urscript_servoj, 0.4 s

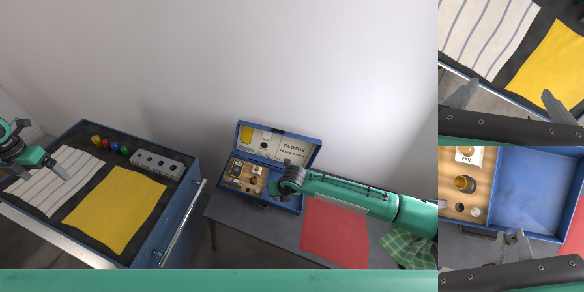R joints 40 50 -76 109 42 -72 62, 486 -244 92, 18 -1 -98, 1 -100 1, 19. L joints -13 87 4 110 84 -83 20, 440 544 322, 0 0 -100, 0 -100 0, 110. Torso joints 841. Base. Head 0 49. Camera 132 1 828, 65 0 -76, 0 -100 0
servoj([0.7003, 0.8654, -1.3251, 1.8941, 0.7363, -1.2598, 1.0750]) # right
rq_move(210) # right
servoj([-0.2205, 1.5217, 0.0724, 1.9187, 1.4744, -1.4484, 0.3472]) # left
rq_move(0) # left
set_torso([0.841])
set_base([0.000, 0.000, 0.0000])
set_head([0.0016, 0.8601])

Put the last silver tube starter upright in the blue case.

servoj([0.8197, 0.6483, -1.3935, 1.7126, 0.8033, -1.2458, 0.7671]) # right
rq_move(254) # right
servoj([-0.2193, 1.5230, 0.0687, 1.9183, 1.4752, -1.4450, 0.3473]) # left
set_base([0.000, 0.000, -0.0003])
set_head([0.0038, 0.8587])
